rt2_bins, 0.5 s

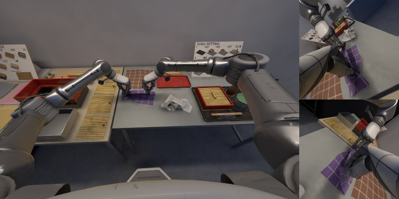R 667 -27 919, 5 -1 -100, 1 100 -1, 0, tips 18 48 132, 24 63 135, 6 62 135, -11 56 131. L 666 142 911, 5 0 -100, 0 100 0, 0, tips 17 -44 135, 24 -53 135, 6 -52 136, -11 -51 132. Base. Head -3 50. Camera 134 -3 1452, 64 -3 -77, -5 -100 0

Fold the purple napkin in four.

0 127 128 127 129 128 129 254 128 128 128 128 128 128 128 128 128 128 128 128 127 128 127 128 128 128 255 128 128 128 128 128 128 128 128 128 128 128 128 128 128 128 128 128
